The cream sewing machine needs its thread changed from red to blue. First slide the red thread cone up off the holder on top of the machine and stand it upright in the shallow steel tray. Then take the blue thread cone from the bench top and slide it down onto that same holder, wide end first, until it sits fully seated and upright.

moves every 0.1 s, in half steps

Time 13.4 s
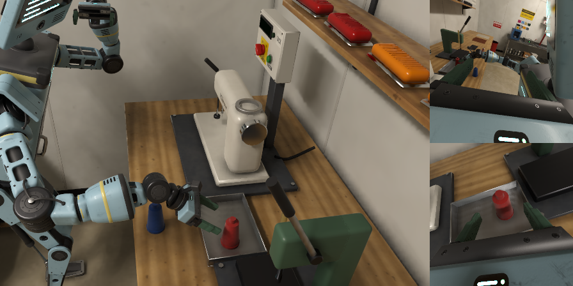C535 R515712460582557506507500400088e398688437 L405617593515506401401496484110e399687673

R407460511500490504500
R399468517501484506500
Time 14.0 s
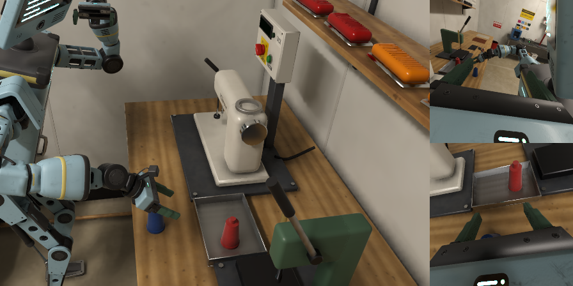C535 R482706466576562520527499404088e376648425 L405617593515506401401496484110e399687673

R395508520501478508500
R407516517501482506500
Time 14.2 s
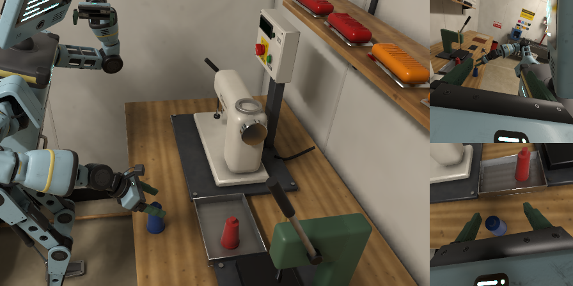C535 R472707468572564526535499406088e370637427 L405617593515506401401496484110e398687673

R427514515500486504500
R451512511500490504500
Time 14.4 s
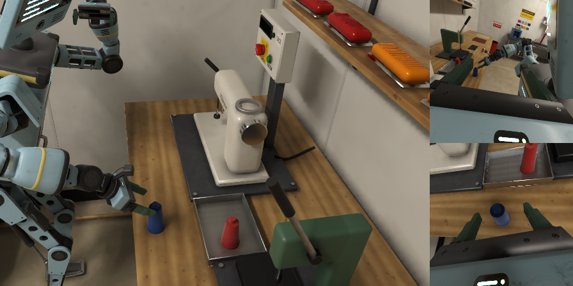C535 R465708469570565529539500408088e366632428 L405617593515506401401496484110e398687673

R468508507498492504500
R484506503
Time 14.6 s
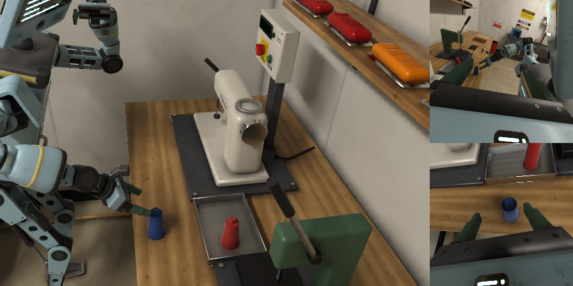C535 R462709470569566531541500409088e365629429 L405617593515506401401496484110e398687673

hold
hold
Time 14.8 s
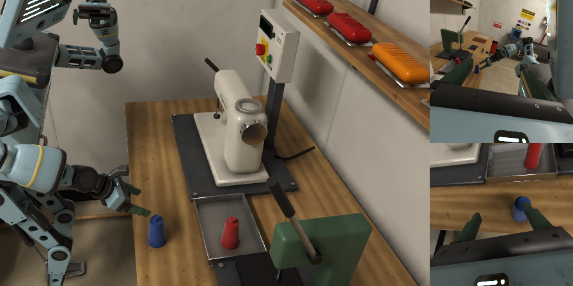C535 R462709470569566531541500409088e365629429 L405617593515506401401496484110e398687673

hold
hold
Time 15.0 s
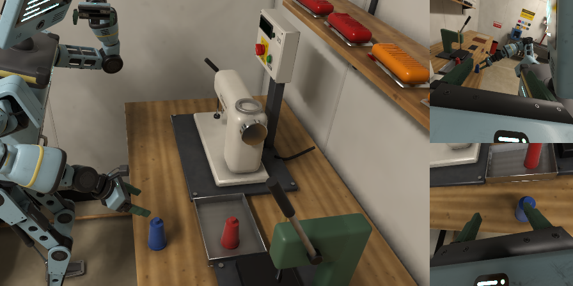C535 R462709470568566531541500409088e365629429 L405617593515506401401496484110e398687673

hold
R499500490502500498488
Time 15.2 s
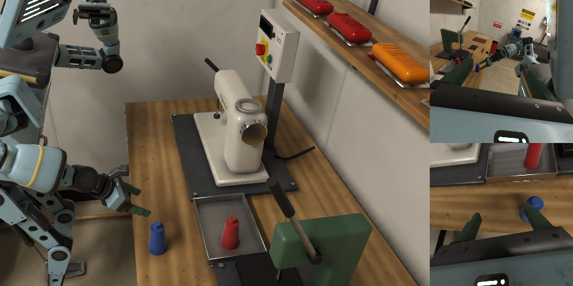C535 R462709470569566531541500409087e365629429 L405617593515506401401496484110e398687673

R498500476502500496500
R494502454503500492500
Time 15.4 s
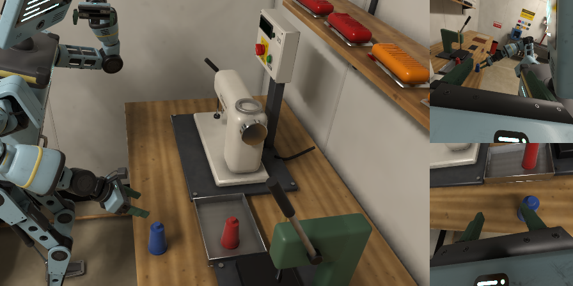C535 R461709467570564532541500409076e365627430 L405617593515506401401496484110e398687673

R494506436505500489500
R506522437505500489500
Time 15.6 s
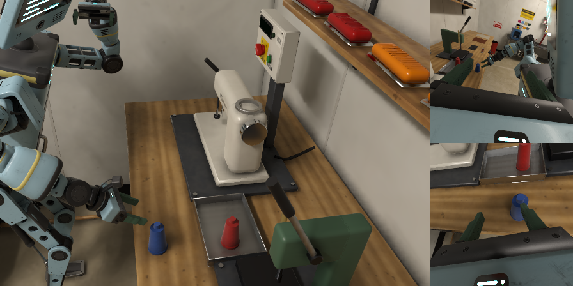C535 R461711459572561533541500409076e365624432 L405617593515506401401496484110e398687673

R522542454503500490500
R537558483
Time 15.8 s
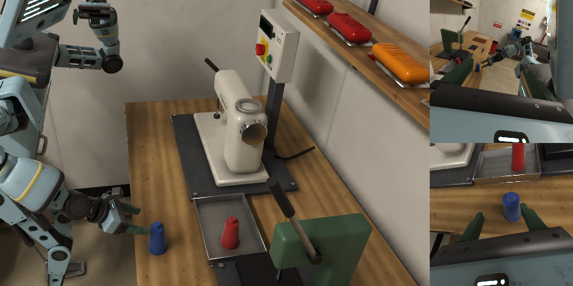C535 R464716455574558534541500409076e368628430 L405617593515506401401496484110e398687673

R545560506
R540556516
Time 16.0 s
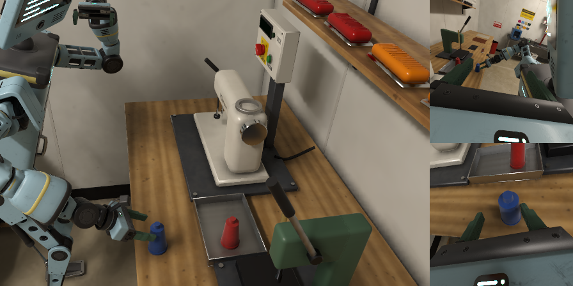C535 R469722457575557534541500409076e370637427 L405617593515507401401496484110e398687673

R532544515500500500500
R523530510
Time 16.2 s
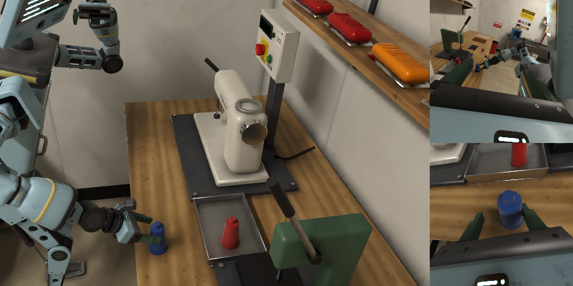C535 R472726458575557534541500409076e372644425 L405617593515506401401496484110e398687673

R514520505
hold
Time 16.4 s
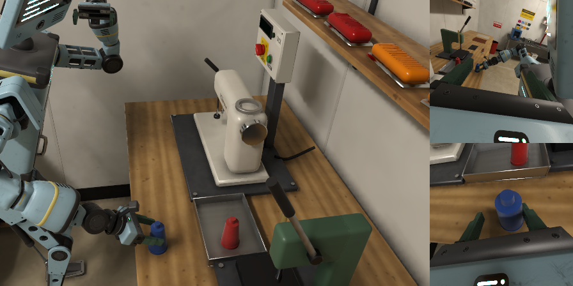C535 R473728459575557534541500409076e374647425 L405617593515506401401496484110e398687673

hold
hold
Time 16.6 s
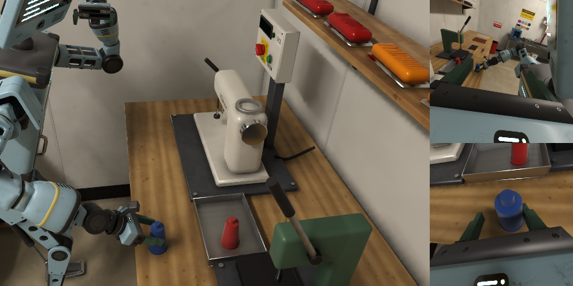C535 R473728459575557534541500409076e374648425 L405617593515506401401496484110e398687673

R506498499
R514496497
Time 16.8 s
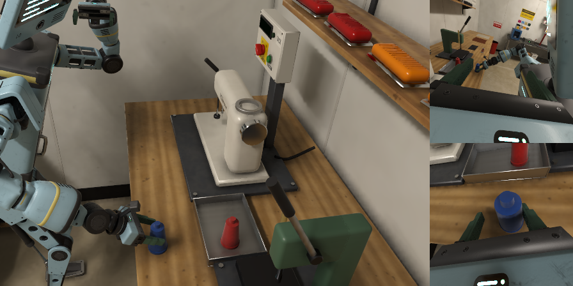C535 R474728459575557534541500409076e374647425 L405617593515506401401496484110e398687673

R521496492
R525494492
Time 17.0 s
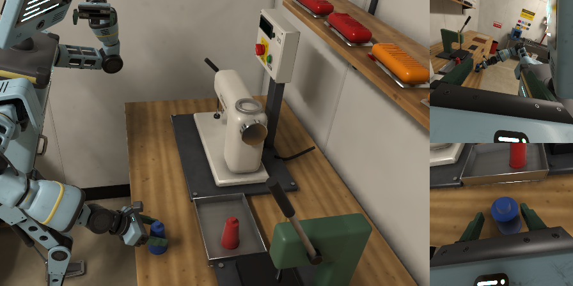C535 R476728458575557533541500409076e377646426 L405617593515506401401496484110e398687673

R522494494500498500500
R516496497
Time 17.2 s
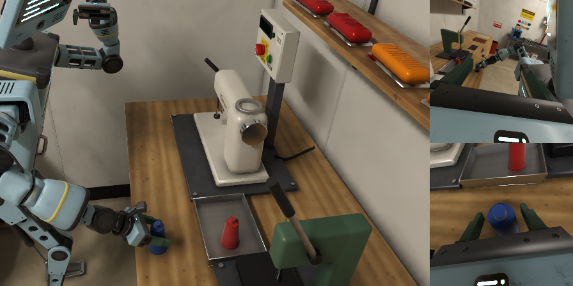C535 R479727457574557534542500409076e380645427 L405617593515506401401496484110e398687673

hold
hold
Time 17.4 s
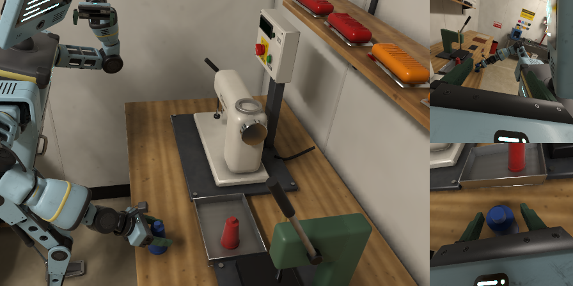C535 R479727457574557534542500409076e381644427 L405617593515506401401496484110e398687673

hold
R500500498500500500460
R500500498500500500460
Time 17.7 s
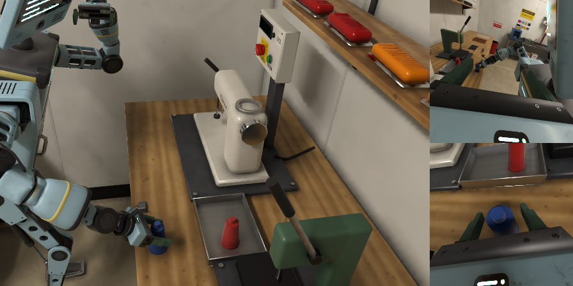C535 R479727457574557534542500409074e381644427 L405617593515506401401496484110e398687673

R500498498500502500460
R498500498500502500460
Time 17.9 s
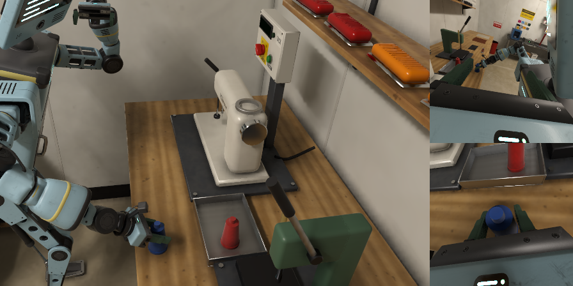C535 R479727456575557534541500409045e381644427 L405617593515506401401496484110e398687673

R498500500500500500460
R500500500500500500490
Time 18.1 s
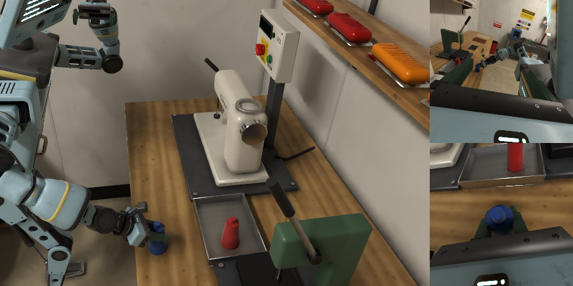C535 R479727456575557534541500409035e380644427 L405617593515506401401496484110e398687673

R500500500500500500490
R500500502500500500490
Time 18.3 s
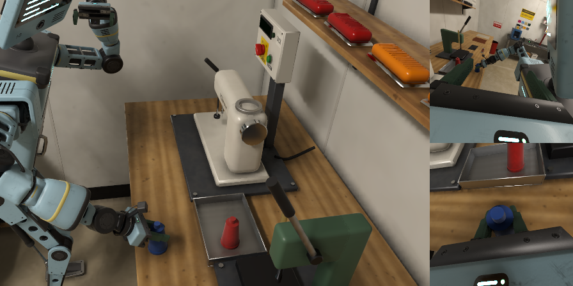C535 R479727456575557534541500409035e380644427 L405617593515506401401496484110e398687673

R499490506
R495476512
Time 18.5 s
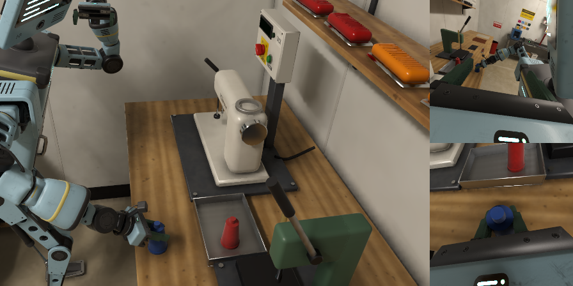C535 R479726457575557534541500409035e380644427 L405617593515506401401496484110e398687673

R490452527
R490432539500502500500
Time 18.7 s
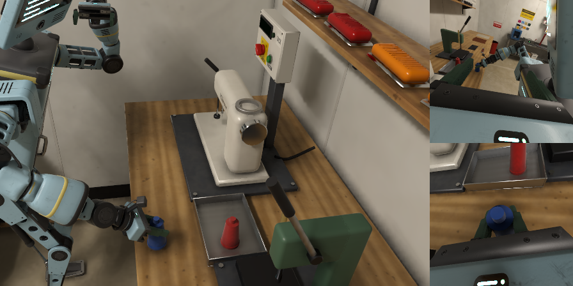C535 R478722459575557534541500409035e378641427 L405617593515506401401496484110e398687673

R500418548500508500500e459492494
R513416553500514500500e465522487
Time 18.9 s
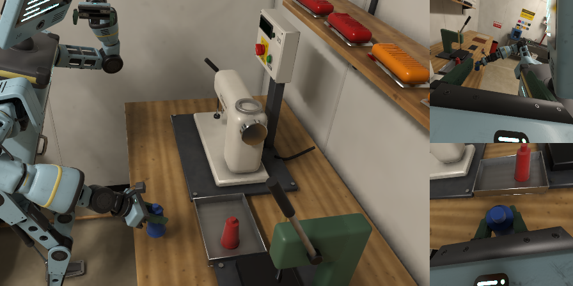C535 R477713465575558532539500408035e374640427 L405617593515506401401496484110e399687673

R533420553500522500500e493552487
R551422552500526500500
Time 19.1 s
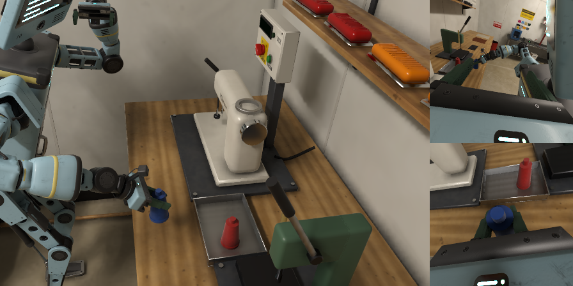C535 R480704470578557526532500405035e372645425 L405617593515506401401496484110e399687673

R557428551500524500500
R557428549500522498500
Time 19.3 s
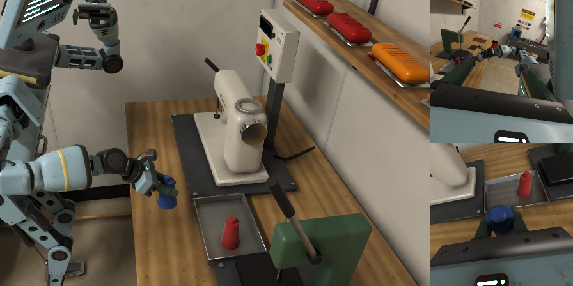C535 R486696476580558519523500403035e378655425 L405617593515506401401496484110e399687673

R555430547500520500500e593638532
R555428549502518500500
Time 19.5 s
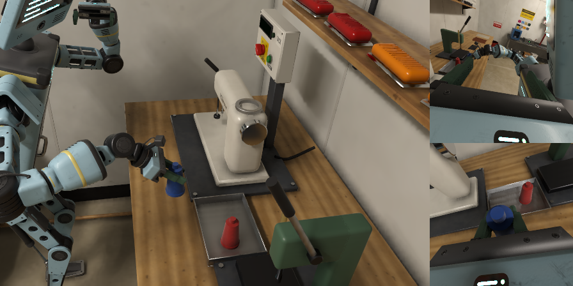C535 R492688481581558513516500401035e387670428 L405617593515507401401496484110e399687673

R557424557500512500500
R555428557
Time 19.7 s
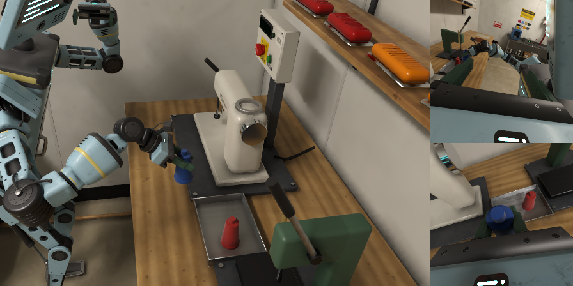C535 R498680487581557509511501401035e400680435 L405617593515507401401496484110e399687673

R555426557e597502571
R555424557e587482570
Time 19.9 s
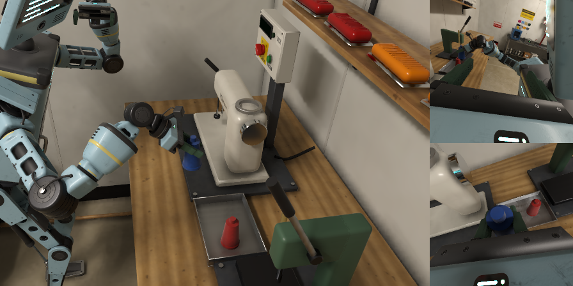C535 R504672493581558509511500401035e410681443 L405617593515506401401496484110e399687673

R555424555500498498500
R555428557500494500500
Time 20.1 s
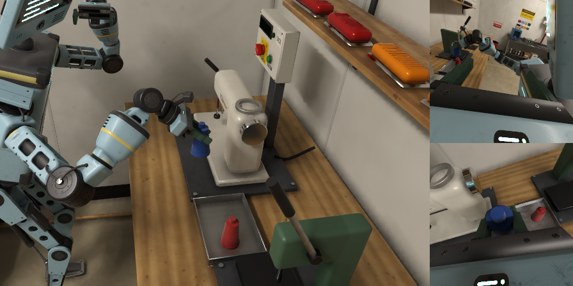C535 R510663499581558509511500401035e419678452 L405617593515506401401496484110e399687673

R555428557500494500500
R555426557500496498500
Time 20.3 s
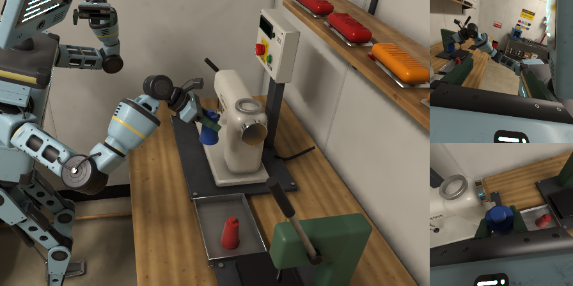C535 R516656506581558511514500401035e426674460 L405617593515506401401496484110e399687673

R556432559500496498500
R556438561502496498500
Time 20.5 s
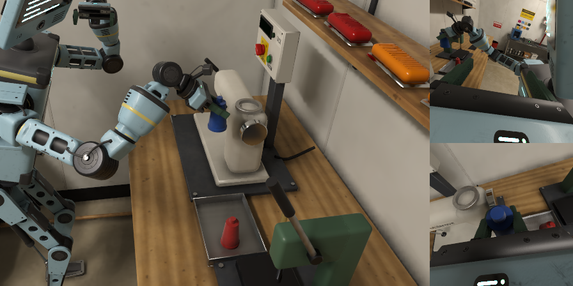C535 R522648512581558512515500401035e432668469 L405617593515506401401496484110e399687673

R558448563502496498500
R560458565
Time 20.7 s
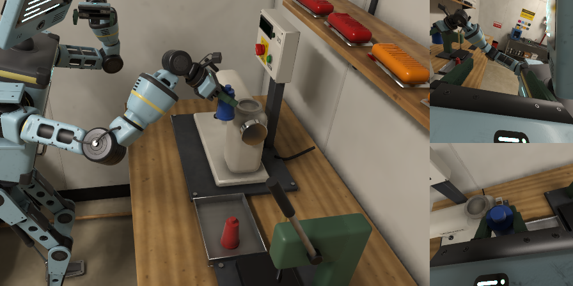C535 R526643517581558514517500401035e436662477 L405617593515506401401496484110e399687673

R558472567500498500500
R557482569
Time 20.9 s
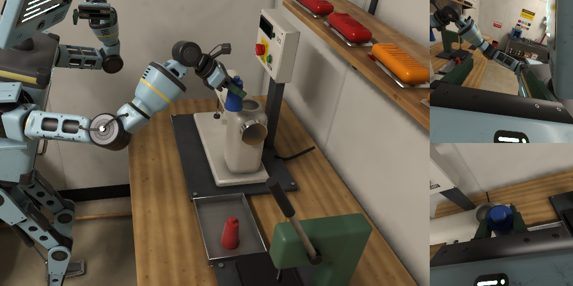C535 R534639527580558514518500402035e438656487 L405617593515506401401496484110e399687673

R556494567
R554502565
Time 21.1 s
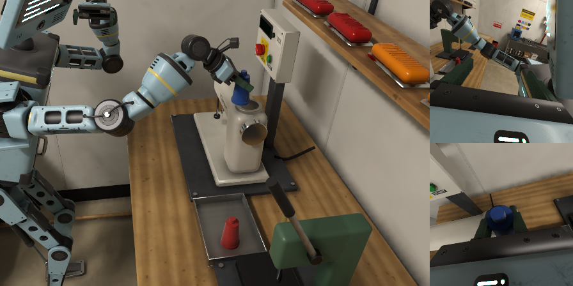C535 R538638532580558515518500402035e440651497 L405617593515506401401496484110e399687673

R547518554
R536530541
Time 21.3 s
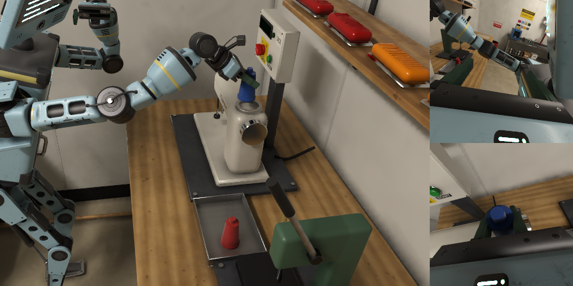C535 R545639541580558515518500402035e439646506 L405617593515506401401496484110e399687673

R522536522
R509528507
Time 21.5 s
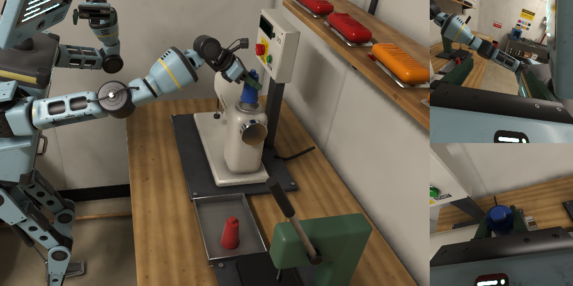C535 R547643544580558514518500402035e439646510 L405617593515506401401496484110e399687673

R502518498
hold
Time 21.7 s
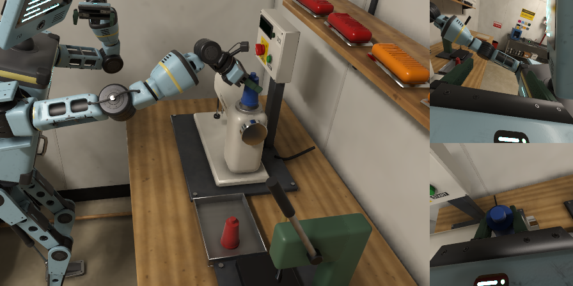C535 R547645544580558515518500402035e439648509 L405617593515506401401496484110e399687673

hold
hold
